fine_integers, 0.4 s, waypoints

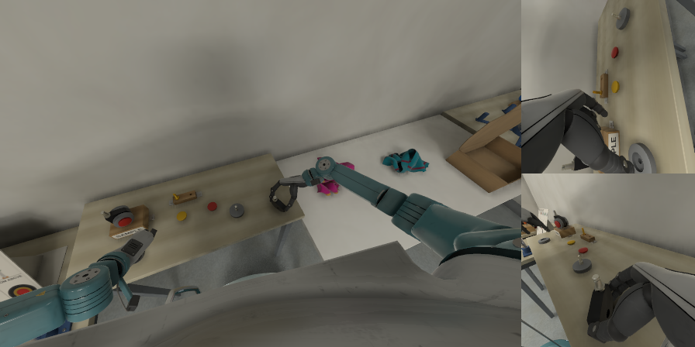R 384 -162 35, -51 50 -70, 79 60 -14, 51, tips 15 13 124, 21 80 126, 4 78 125. L 322 314 76, 28 44 -85, -83 56 2, 57, tips 15 3 124, 15 -96 125, 6 -44 74. Base. Camera 98 -17 651, 58 -14 -80, -23 -97 0
38411,-16196,3480,-11094,-20896,-2777,5136,1527,1262,12448,2082,7969,12552,382,7826,12546,32190,31405,7589,-12400,23340,3732,5723,1502,250,12425,1500,-9584,12492,641,-4363,7448,0,0,0

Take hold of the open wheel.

38364,-16199,3313,-11092,-20887,-2747,3726,1613,3141,12166,2027,6863,12433,397,7305,12444,32179,35785,3912,-15178,22326,3899,5816,1513,281,12441,1520,-9610,12568,646,-4341,7382,9,-5,-1
